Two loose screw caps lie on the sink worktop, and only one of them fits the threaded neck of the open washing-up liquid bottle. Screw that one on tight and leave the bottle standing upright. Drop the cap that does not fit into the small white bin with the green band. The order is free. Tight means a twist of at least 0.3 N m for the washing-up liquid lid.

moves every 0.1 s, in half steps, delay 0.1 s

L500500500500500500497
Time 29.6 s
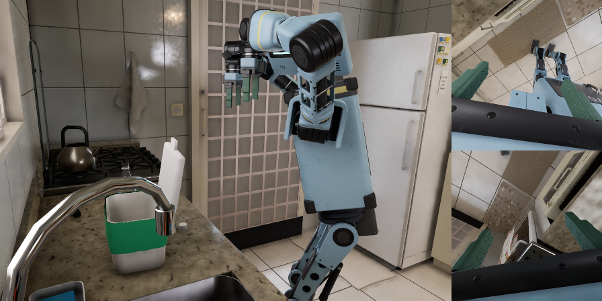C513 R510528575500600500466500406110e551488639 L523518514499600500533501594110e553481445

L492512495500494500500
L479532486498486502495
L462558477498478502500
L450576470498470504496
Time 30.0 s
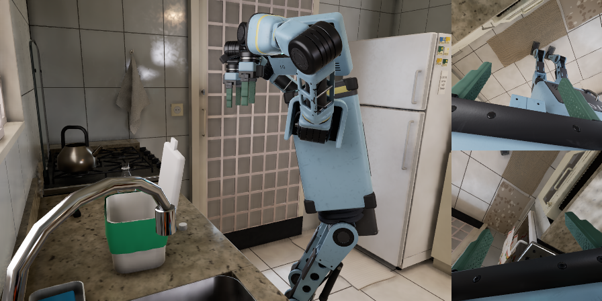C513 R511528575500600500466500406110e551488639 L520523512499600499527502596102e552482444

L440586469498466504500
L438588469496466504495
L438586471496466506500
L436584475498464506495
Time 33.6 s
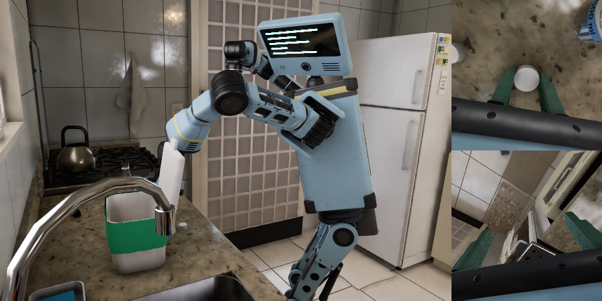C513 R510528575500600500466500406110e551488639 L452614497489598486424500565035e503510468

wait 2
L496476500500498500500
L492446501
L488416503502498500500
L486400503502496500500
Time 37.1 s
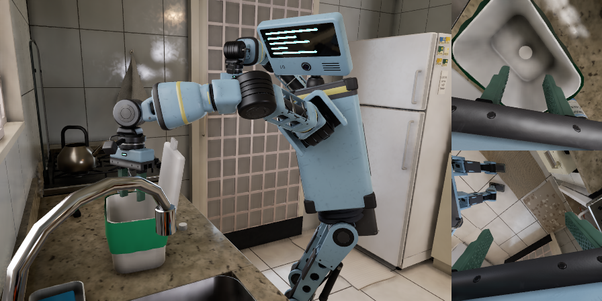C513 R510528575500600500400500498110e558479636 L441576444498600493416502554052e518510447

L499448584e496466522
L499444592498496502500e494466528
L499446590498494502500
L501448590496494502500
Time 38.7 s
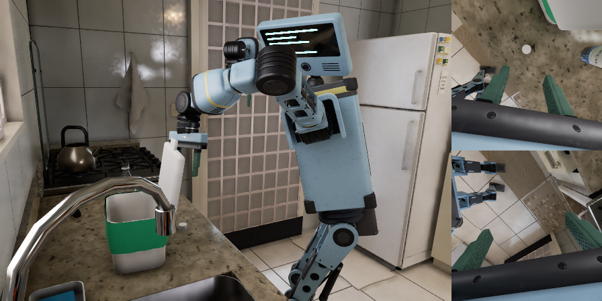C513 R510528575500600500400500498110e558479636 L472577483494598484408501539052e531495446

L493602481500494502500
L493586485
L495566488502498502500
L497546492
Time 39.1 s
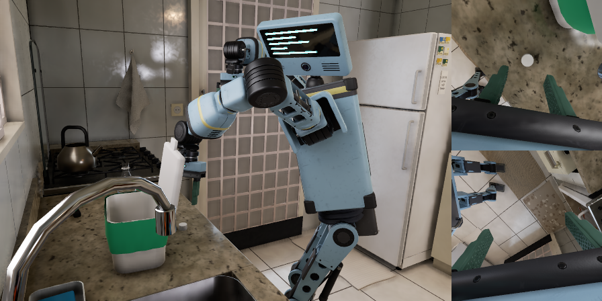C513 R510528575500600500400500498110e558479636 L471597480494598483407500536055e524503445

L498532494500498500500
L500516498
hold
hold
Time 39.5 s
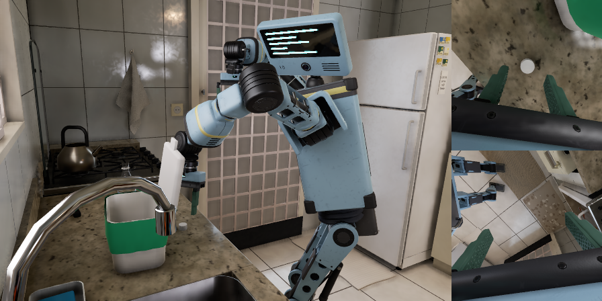C513 R510528575500600500400500498110e558479636 L470603479494598484406500535055e522506446

hold
L496524496
L495546492500502500490
L495552490
L495542492500500500492
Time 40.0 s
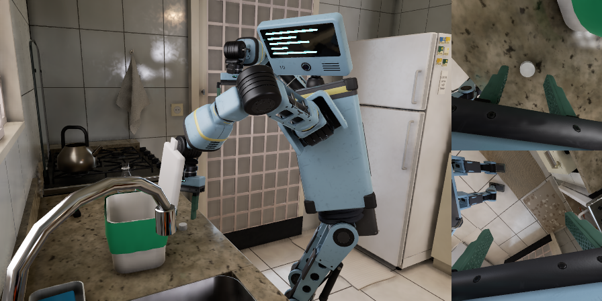C513 R511528575500600500400500498110e558479636 L470608478494598484407500535048e520508447

L498530496
L498518498
hold
hold
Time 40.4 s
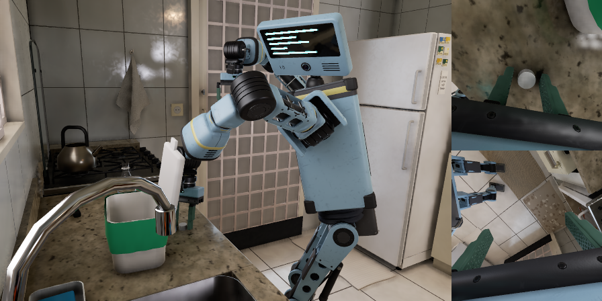C513 R511528575500600500400500498110e558479636 L469615477494598484406500535040e517511448

L500500500
L502500500500500500460
hold
L500500500
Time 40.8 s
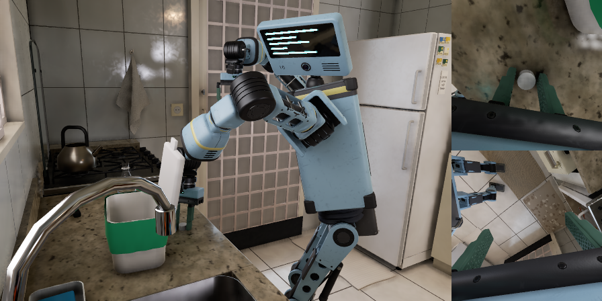C513 R510528575500600500400500498110e558479636 L469615477494598484407500536026e517511448

hold
hold
hold
L497480514
L492458527
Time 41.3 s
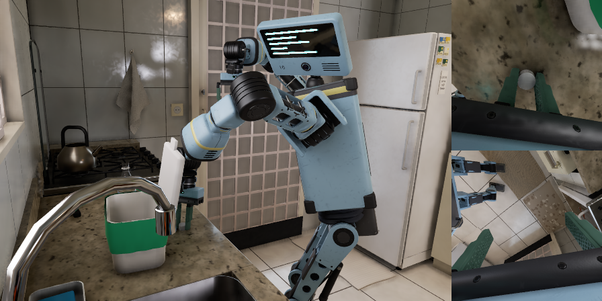C513 R510528575500600500400500498110e558479636 L469615477494598484406500535024e517511448

L483434539500496502500
L474418546502492502500
L465412541502488500500
L455412533500486500500
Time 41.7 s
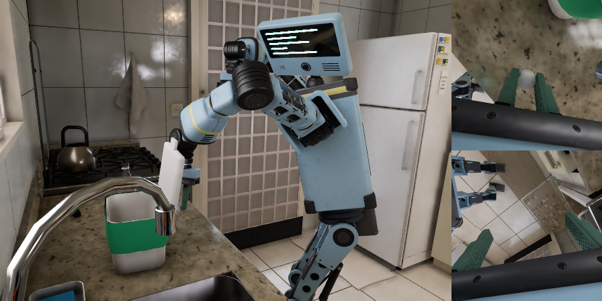C513 R511528575500600500400500498110e558479636 L465599486494599484405499532024e517505451

L446414522500484500500
L439416515500484500500
L433420509500484500500
L428422502500486502500
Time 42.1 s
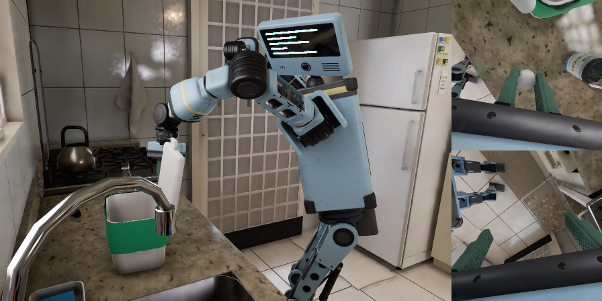C513 R510528575500600500400500498110e558479636 L453581490496599483402499520024e515498459

L426426498500486502500
L426430498500486500500e470510544
L426436498500490500500e460524547
L426446498500494500500e456534553
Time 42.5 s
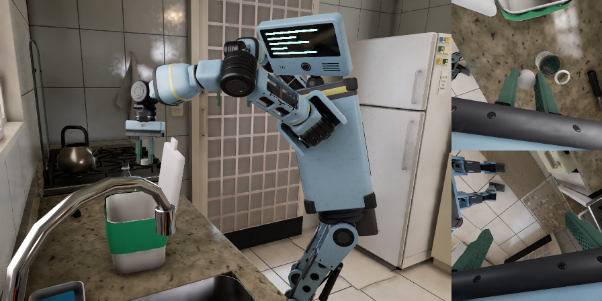C513 R511528575500600500400500498110e558479636 L437565490498599483400500510024e509497469

Re498502500 L436470499e457538555
L450500498498498500500e462540549
L466512497e477528532
L486524497e489518513
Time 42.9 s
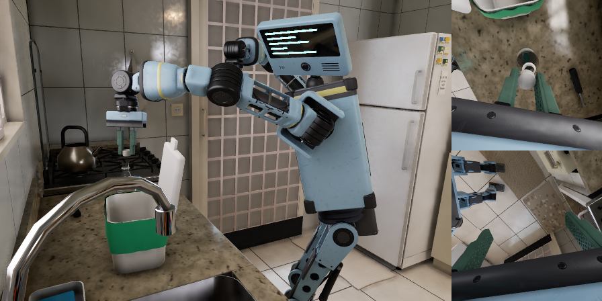C513 R510527575500600500400500498110e558479636 L424560489499599483400500507024e501505480

L496514498
hold
hold
hold
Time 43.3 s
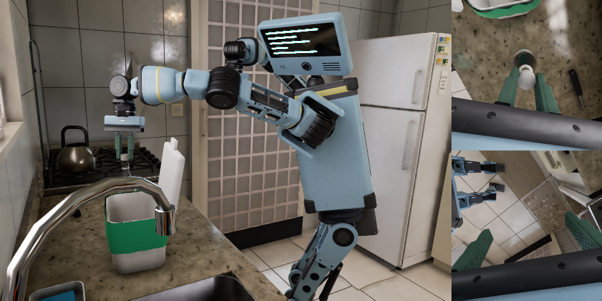C513 R511528575500600500400500498110e558479636 L423563489499598482400500508024e499507481

hold
L500502500
L500508500
L500512498
L500512498
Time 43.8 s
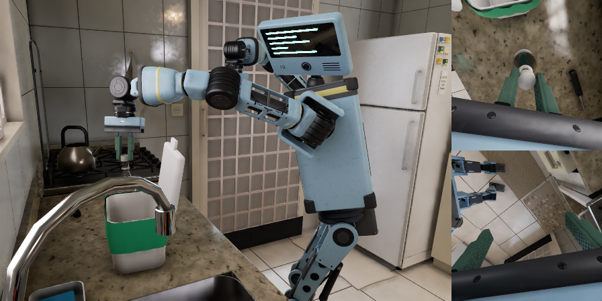C513 R511528575500600500400500498110e558479636 L423564489499598482400500507024e499508481

L500512500
L500512500
L500512500
L500500500
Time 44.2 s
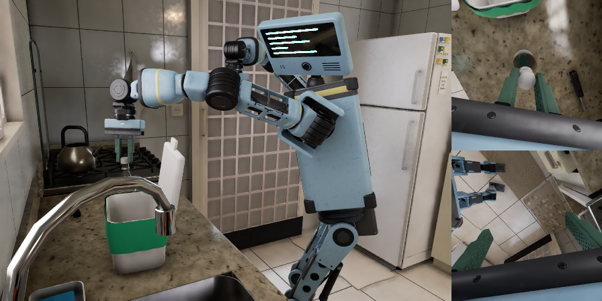C513 R511528575500600500400500498110e558479636 L423566489498598483400499507024e499508481

hold
hold
hold
R502498500
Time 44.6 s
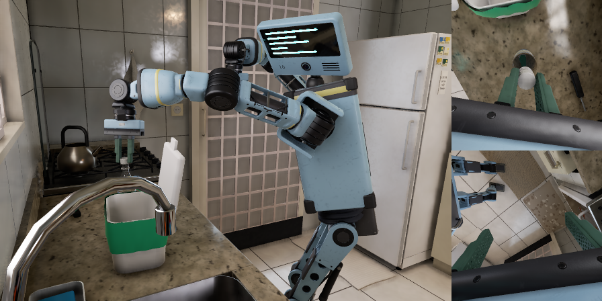C513 R510528575500600500400500498110e558479636 L423566489499598483400500507024e499508481

hold
hold
L500500500
L500496500
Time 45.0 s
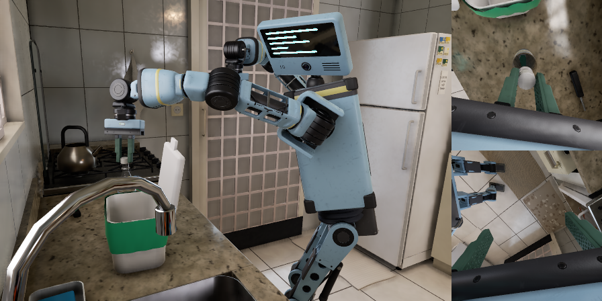C513 R510528575500600500400500498110e558479636 L423566489499598483400500507024e499508481

L502494500
L502498500
L500504498
L500508498
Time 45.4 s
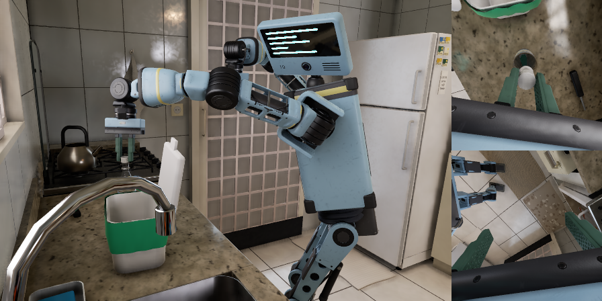C513 R511528575500600500400500498110e558479636 L424565489498598483400500507024e499508481

L500510500
L500510500
L500510500
L500512500
